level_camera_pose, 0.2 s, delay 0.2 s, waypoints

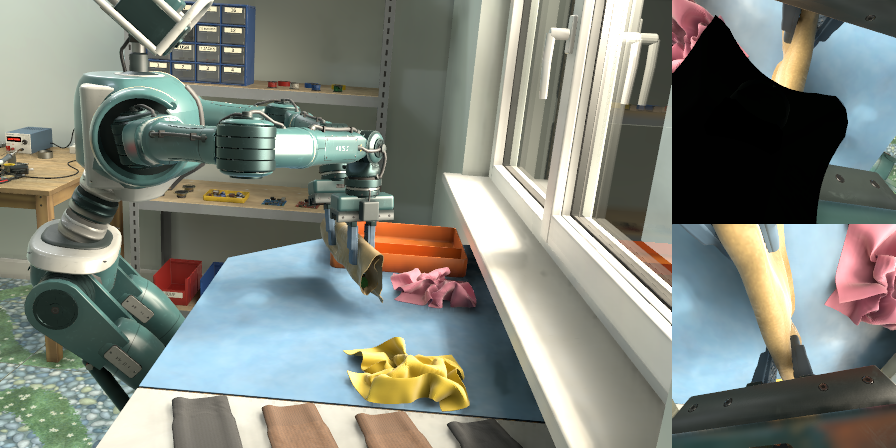R 70 402 1178, 4 100 -9, 94 0 33, 19. L 31 401 1282, 11 94 -33, -94 0 -33, 22. Base. Camera 1242, 2 28 96, 100 -6 0
R518600544504600491594500533019 L508600571511594467406500467022 B500500500

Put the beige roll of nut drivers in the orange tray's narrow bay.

R522599548505600492589499545009 L509599573516594469411500455013
